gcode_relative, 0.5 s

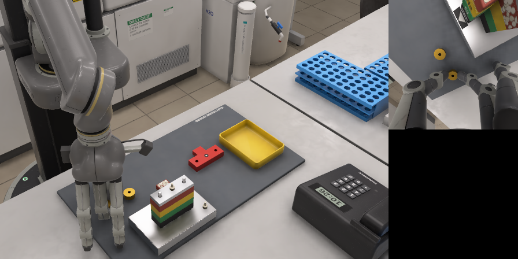R 606 -105 37, 0 0 -100, 90 -44 0, 19, tips 0 -23 175, 30 96 176, 0 19 178, -30 97 176. Base. Camera 1232 -297 769, -64 41 -65, 53 85 2

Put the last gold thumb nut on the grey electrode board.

G91 G1 X-0.1 Y0.2 Z-3.0 A0.0 B0.0 C0.0 S3.7
M100 (thumb) 0.0 -0.3 -0.4
M100 (index) 0.0 -0.9 -0.1
M100 (middle) 0.0 3.2 1.9
M100 (ring) 0.0 -1.0 0.2
